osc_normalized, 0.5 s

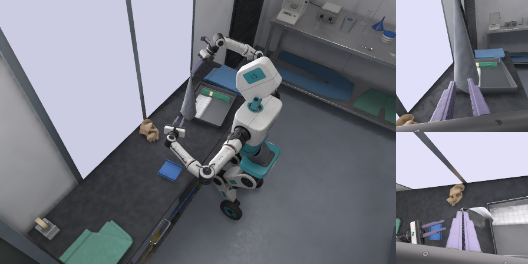R 505 62 496, 37 39 -85, -4 -90 -43, 2. L 451 272 254, 38 -88 -29, -92 -40 0, 28. Base. Camera -290 1231 1639, 33 -53 -78, -81 -58 6

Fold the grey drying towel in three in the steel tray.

[0.000, 0.000, 0.000, 0.000, 0.000, 0.000, 0.98, 0.000, 0.000, 0.000, 0.000, 0.000, 0.000, 0.57, 0.000, 0.000, 0.000]
